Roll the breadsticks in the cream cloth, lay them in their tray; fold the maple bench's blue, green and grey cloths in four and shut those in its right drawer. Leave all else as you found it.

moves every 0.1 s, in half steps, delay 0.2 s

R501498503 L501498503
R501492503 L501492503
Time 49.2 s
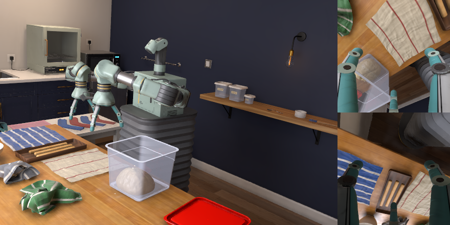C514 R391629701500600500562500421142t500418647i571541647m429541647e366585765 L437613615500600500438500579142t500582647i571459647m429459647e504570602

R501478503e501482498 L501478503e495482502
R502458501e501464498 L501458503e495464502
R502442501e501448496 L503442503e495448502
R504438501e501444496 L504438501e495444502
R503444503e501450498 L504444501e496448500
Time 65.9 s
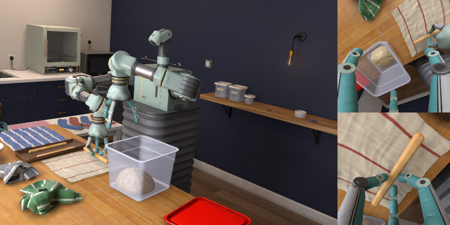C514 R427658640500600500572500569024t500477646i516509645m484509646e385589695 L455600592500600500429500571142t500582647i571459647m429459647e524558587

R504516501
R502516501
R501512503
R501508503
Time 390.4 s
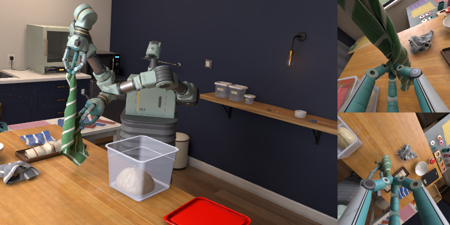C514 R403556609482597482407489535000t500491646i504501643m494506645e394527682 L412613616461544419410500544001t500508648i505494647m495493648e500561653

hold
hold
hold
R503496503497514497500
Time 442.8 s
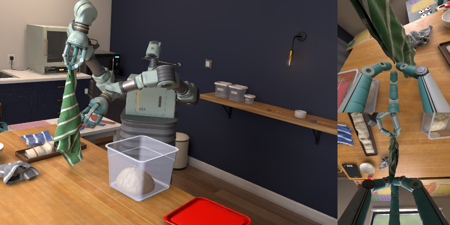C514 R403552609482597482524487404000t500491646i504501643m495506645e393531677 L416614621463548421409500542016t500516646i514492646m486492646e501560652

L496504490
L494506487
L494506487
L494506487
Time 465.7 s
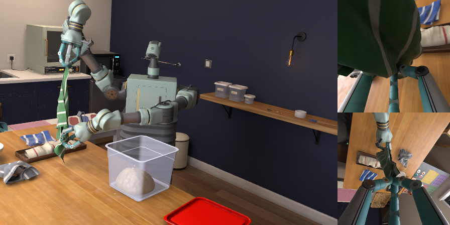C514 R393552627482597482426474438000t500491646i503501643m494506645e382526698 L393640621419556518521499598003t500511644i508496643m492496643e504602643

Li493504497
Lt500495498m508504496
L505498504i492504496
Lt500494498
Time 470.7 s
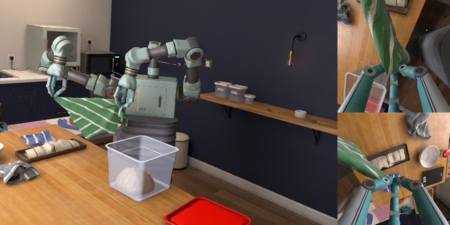C514 R369594655486598486401486501000t500491646i504501643m494506645e345568716 L453598648479597492491506599003t500511645i508496644m492497644e533527668

L503500499
hold
hold
hold
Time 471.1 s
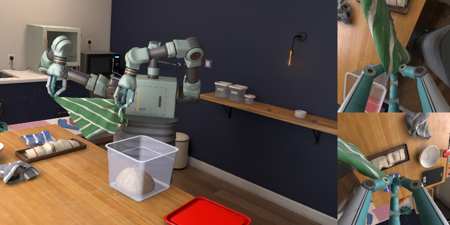C514 R369594655486598486401486501000t500491646i504501643m494506645e345568716 L453599647479597492491506599003t500511645i508496644m492497644e533527668

hold
hold
hold
hold
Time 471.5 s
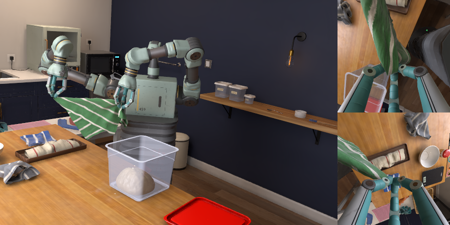C514 R369594655486598486401486501000t500491646i504501643m494506645e345568716 L453599647479597492491506599003t500511645i508496644m492497644e533527668

hold
hold
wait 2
B497505492
B490514477
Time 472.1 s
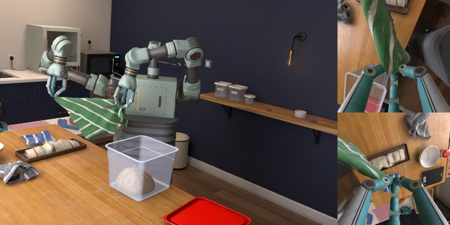C514 R369594655486598486401486501000t500491646i504501643m494506645e345568716 L453599647479597492491506599003t500511645i508496644m492497644e533527668

L506496507 B483526458
B477535445
B474540438
B475539439
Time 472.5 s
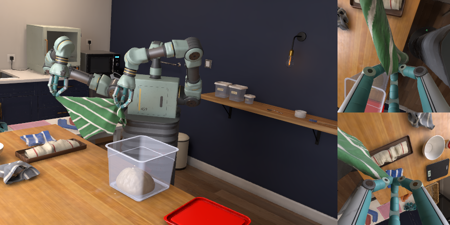C514 R370595674485598488402486511000t500491646i504501643m494506645e353568738 L452599657479598494502506600003t500511645i508496644m492497644e535526669

B479533447
B484524461
B492512480
hold
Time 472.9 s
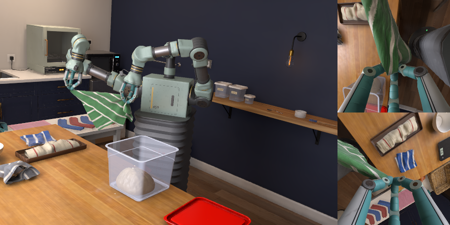C514 R379593703482598490405485526000t500491646i504501643m494506645e369568767 L457598673477597497517507598003t500511645i508496644m492497644e537527671

hold
hold
R508494507499500502500
hold
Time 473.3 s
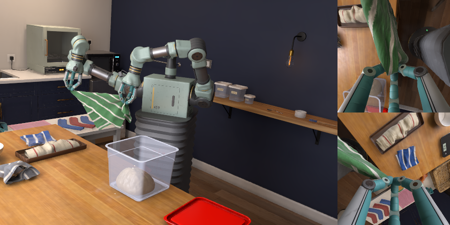C514 R376595702483598491405486527000t500491646i504501643m494506645e370569768 L454599672478598498518506598003t500511645i508496644m492497644e537527671

hold
hold
hold
hold
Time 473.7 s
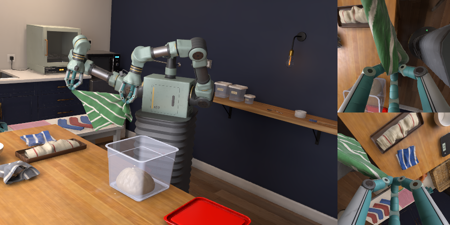C514 R378594704482598490405485527000t500491646i504501643m494506645e370568769 L456598673478597497518507598003t500511645i508496644m492497644e538527671

hold
hold
hold
hold
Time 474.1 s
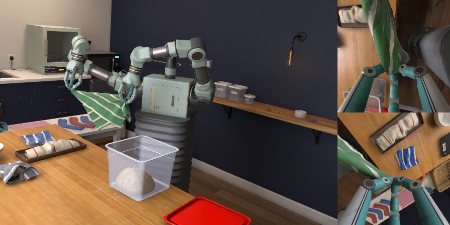C514 R377594703482598490405485527000t500491646i504501643m494506645e370568769 L455599673478598498518506598003t500511645i508496644m492497644e538527671

hold
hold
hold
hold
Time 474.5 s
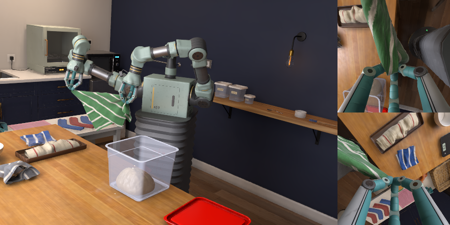C514 R377594703482598490405485527000t500491646i504501643m494506645e370568769 L455599673478597498518506598003t500511645i508496644m492497644e538527671

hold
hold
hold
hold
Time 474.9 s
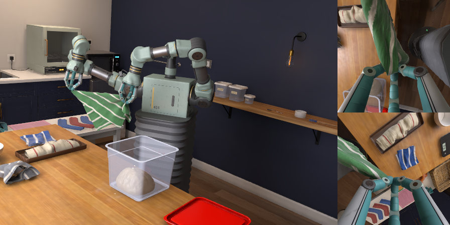C514 R377594703482598490405485527000t500491646i504501643m494506645e370568769 L455599673478597498518506598003t500511645i508496644m492497644e538527671

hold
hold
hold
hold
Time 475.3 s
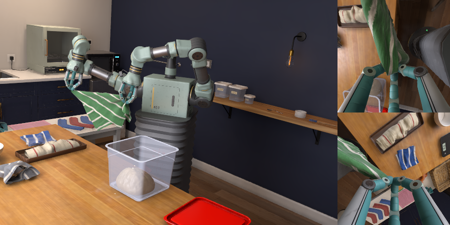C514 R377594703482598490405485527000t500491646i504501643m494506645e370568769 L455599673478597498518506598003t500511645i508496644m492497644e538527671

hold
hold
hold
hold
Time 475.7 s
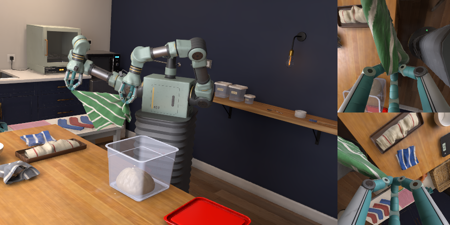C514 R377594703482598490405485527000t500491646i504501643m494506645e370568769 L455599673478597498518506598003t500511645i508496644m492497644e538527671

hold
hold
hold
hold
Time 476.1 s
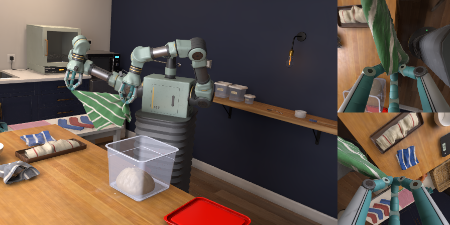C514 R377594703482598490405485527000t500491646i504501643m494506645e370568769 L455599673478597498518506598003t500511645i508496644m492497644e538527671

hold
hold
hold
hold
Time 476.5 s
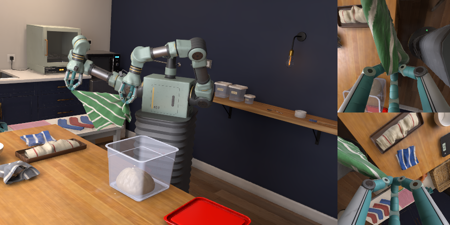C514 R377594703482598490405485527000t500491646i504501643m494506645e370568769 L455599673478597498518506598003t500511645i508496644m492497644e538527671

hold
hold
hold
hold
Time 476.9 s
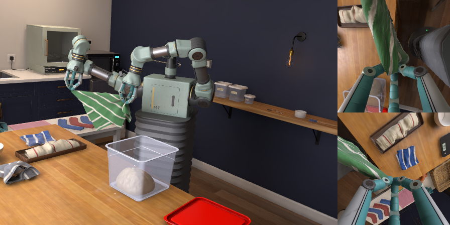C514 R377594703482598490405485527000t500491646i504501643m494506645e370568769 L455599673478597498518506598003t500511645i508496644m492497644e538527671

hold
R507504498 L507506498
R511514494 L511514494
R518524488498500499500 L519526486499498497500
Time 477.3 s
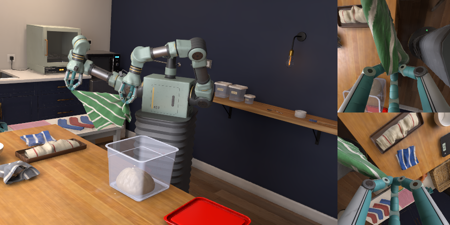C514 R377594703482598490405485527000t500491646i504501643m494506645e370568769 L455599673478597498518506598003t500511645i508496644m492497644e538527671

R524532484 L523532481
R527540481497500497500 L526538478500496496500
R530546478 L531544476500496496500
R531550476497502497500 L533550477498496495500
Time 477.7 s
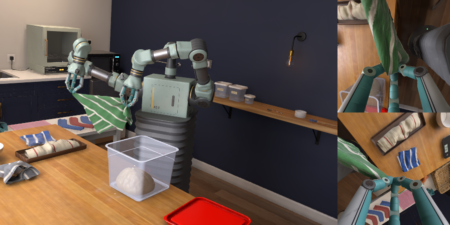C514 R380599701482598490405486528000t500491646i504501643m494506645e369571767 L458604670479598497517507598003t500511645i508496644m492497644e539529669

R534552475 L534552473498496495500
R534552473496502499500 L534554473498496495500
R534552473 L534552473498496495500
R534550473497500497500 L533552472
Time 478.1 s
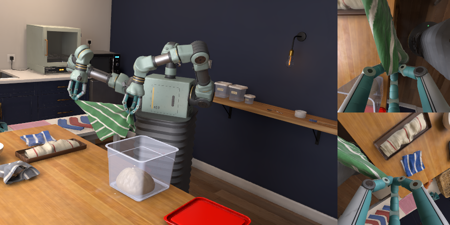C514 R385608696483598489405487529000t500491646i504501643m494506645e368574763 L463612666482598496515507599003t500511645i508496644m492497644e540531665

R531550476497500497500 L532548474498496495500e502516484
R530544478 L529544477e500514485
R527540481496500499500 L527540481e498514488
R523532485 L522532483499498497500e499514487
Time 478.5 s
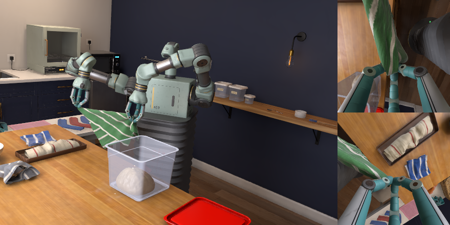C514 R390616692485598487405489529000t500491646i504501643m494506645e368575760 L468621661485599495513507599003t500511645i508496644m492497644e541534662

R518524488 L519526486499498497500
R512512492498502499500
hold
R504500501
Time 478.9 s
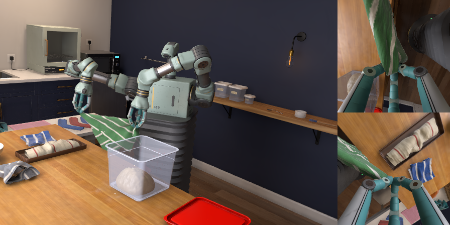C514 R393621689485598486405490529000t500491646i504501643m494506645e367576757 L471626658487599494512507599003t500511645i508496644m492497644e542535661

hold
hold
hold
L504498501
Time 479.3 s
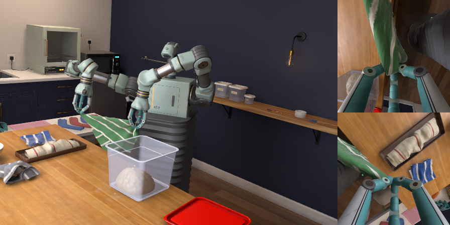C514 R393622689485598486405490530000t500491646i504501643m494506645e367576757 L471626658487599494512507599003t500511645i508496644m492497644e542535661

R502498501
hold
hold
R498500493 L501502496498500499500
R495504485500502500500 L497506490
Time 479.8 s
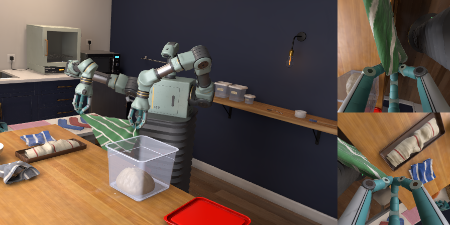C514 R393622689485598486405490530000t500491646i504501643m494506645e367576757 L471626658487599494512507599003t500511645i508496644m492497644e542535661

R493508474498504499500 L494510483495498496500
R490512466498506499500 L492514477495498496500
R488514461497508501500 L489516474494498493500
R485518457497508501500 L488518470492496493500
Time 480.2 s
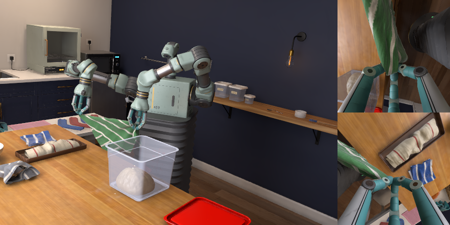C514 R392623686485598486405490531000t500491646i504501643m494506645e367576755 L470628656488599493512509599003t500511645i508496644m492497644e539536660

R484520453496508500500 L487520469492496493500
R484522448496508500500 L485524466491496494500
R485524447496510500500 L485526466491498494500
R485524447496510500500 L486526464491498494500
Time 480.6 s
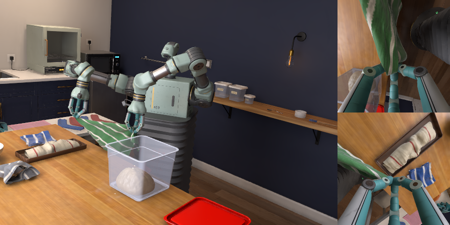C514 R389626679485598485407491535000t500491646i504501643m494506645e368576750 L468631651492599489510512599003t500511645i508496644m492497644e534539660

R486524447496510500500 L485526466491498494500
R488526448496510500500 L485526466491496494500
R490528449496510500500 L485528468493496495500
R493532448496510500500 L485530468493498495500
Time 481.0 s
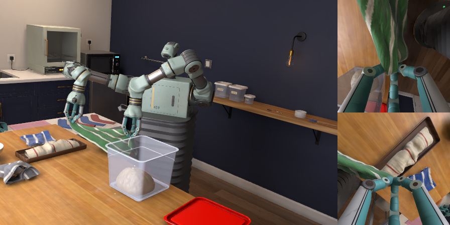C514 R386631670484597484409492541000t500491646i504501643m494506645e368577743 L465636645496599485510516598003t500511645i508496644m492497644e528542660

R494536444496510500500 L483534467493498495500
R498542441496510500500 L481536467493498497500e468550483
R499546437496512500500e514512439 L482540465493496497500e473558476
R502548436496512500500 L482542465492496499500e477564471
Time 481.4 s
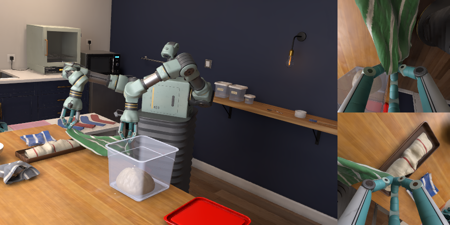C514 R385637661483597484412493546000t500491646i504501643m494506645e370578735 L462641640499598481509519598003t500511645i508496644m492497644e523548659

R502548436496512500500 L484542466492498499500e475560477
R503548439496512500500 L485540468492498499500e476560480
R502544445496510500500 L485538473492498499500e480560481
R504540452496510500500 L486534475
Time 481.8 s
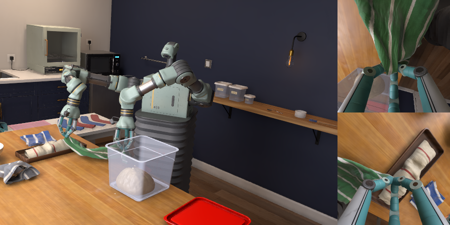C514 R385645650482597483415493552000t500491646i504501643m494506645e372580726 L459648633501597477507523597003t500511645i508496644m492497644e520556655

R505532461496508500500 L488526480494498500500
R504524469496506500500 L491520484e484538492
R503514482
hold
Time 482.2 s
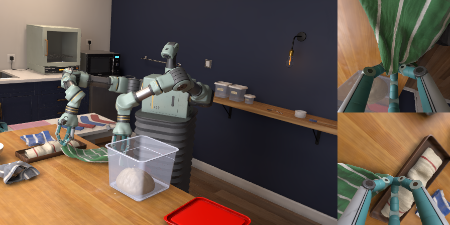C514 R385652642481597482418495557000t500491646i504501643m494506645e374584719 L457654629502597474506526596003t500511645i508496644m492497644e517563653

L503500499
hold
hold
L504508501t500495497i493503496m507503496
